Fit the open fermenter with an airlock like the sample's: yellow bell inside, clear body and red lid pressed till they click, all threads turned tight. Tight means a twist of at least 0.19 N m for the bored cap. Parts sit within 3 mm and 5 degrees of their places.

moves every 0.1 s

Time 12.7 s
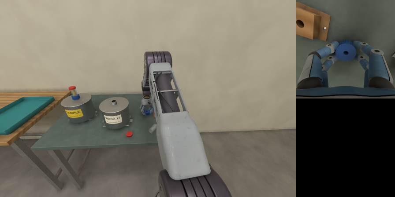C531 R498650438500600500409500460033t519476646i518525646m482525647r482477646e508528364 E458531

Ri500471489r500527489
Rt499521492i500470488m500470488
Rt499522491m500469487r500528488
Ri500469487
Rt499523491i500468487m500468486r500529487
R500491500i500467486m500467486r500530487
R500477500500498500500t499524490m500466485r500531486
R496461498501493500500i500466485
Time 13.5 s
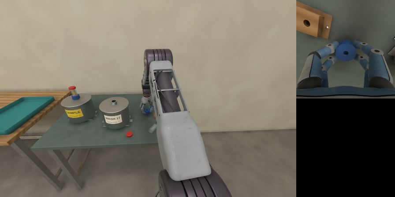C531 R498644438500600500409500458033t519477646i518525646m482524646r482478646e509526363 E458531

R489451495500487500500m500465484r500532485
R481445492500481500500t499525490i500465484
R474446490500477500500t499526489m500464483r500533484
R468450486500474500500
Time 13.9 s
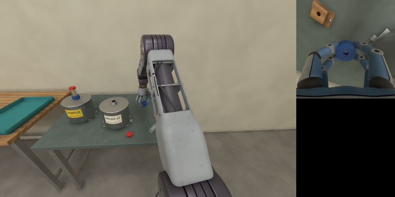C531 R489622434500600501425500434032t519477646i518525646m482524646r482478646e506514354 E458531

R463454484499471499500
R460457483499469499500
R458460483500468500500
R456463482500468500500
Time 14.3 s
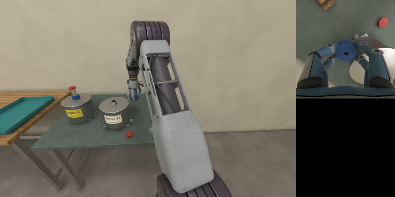C531 R472605428500600501460501408032t519477646i518525646m482524646r482478646e500505345 E458531

R453466481499468500500
R451470480499468500500
R450472480500469500500
R450476480500471500500
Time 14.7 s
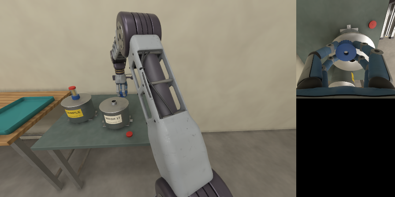C531 R452592420500600501504501400032t519477646i518525646m482524646r482478646e492501338 E458531

R452481480499475500500
R458487483499480500500
R467493487500486501500
R479498491500492501500
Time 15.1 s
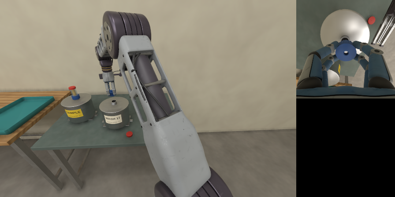C531 R436588413500600500530500405032t519477646i518525646m482524646r482478646e485502334 E458531

R491499496i501464483m501464483
R498500499500499500500
hold
hold
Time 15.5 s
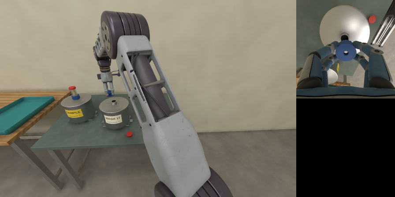C531 R435588413500600500532500405032t519477646i518525646m482524646r482478646e484502334 E458531

R504508504
R508516507
R508523506
R504523503
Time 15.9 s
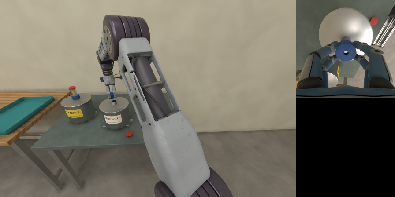C531 R437594414500600500532500405032t519477646i518525646m482524646r482478646e484503336 E458531

R501522501i501464483m501464483r501533484
R500518501i501464483m501464483r501533484
R500513500i501464483m501464483r501533484
R500510500i501464483m501464483r501533484
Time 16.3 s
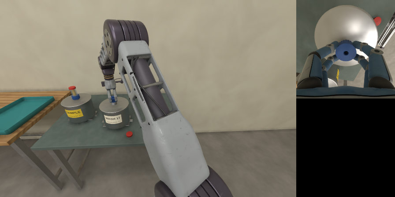C531 R438601415500600500531500405032t519477646i518525646m482524646r482478646e483505338 E458531

R500507500i501464483m501464483r501533484
R500505500i501464483m501464483r501533484
R500504500i501464483m501464483r501533484
R500504500i501464483m501464483r501533484
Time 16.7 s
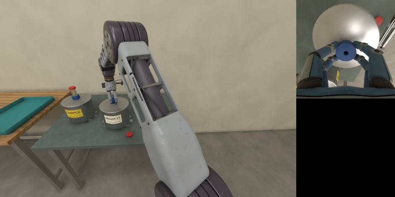C531 R437604415500600500531500405032t519477646i518525646m482524646r482478646e483506338 E458531

Ri501464483m501464483r501533484
Ri501465484m501464484r501533485
Ri501465484m501464484r501533485
Ri502465484m502464484r502533485
R500502500500502500500i502465484m502464484r502533485
R500502500500510500500i502465484m502464484r502533485
R500501500500520500500i502465484m502464484r502533485
